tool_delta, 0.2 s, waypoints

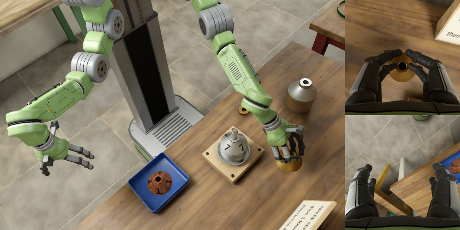R -454 785 387, 0 100 0, 100 0 9, 126, tips 18 -74 147, 18 74 147, -18 74 147, -18 -74 147. L 295 890 423, 52 77 -37, -57 0 -82, 4, tips 19 13 143, 18 -8 142, -18 -20 146, -18 21 146. Base. Camera 943, -11 81 57, 99 14 0

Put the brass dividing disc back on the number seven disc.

R500500500t500500500i500500500m500500500r500500500 L507500491500500500499t500500500i500500500m500514495r500486495 B500500500
